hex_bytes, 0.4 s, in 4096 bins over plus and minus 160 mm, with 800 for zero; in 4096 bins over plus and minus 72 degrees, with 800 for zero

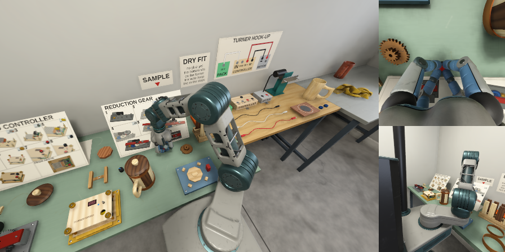R -143 654 464, 0 100 0, -92 0 38, 10, tips 0 -14 157, 15 0 157, 0 15 157, -15 0 158. Base. Camera 698, 0 71 70, 100 0 0

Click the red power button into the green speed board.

8008017A8800800800FFF80080080080080080080D7F880A800800800800800800
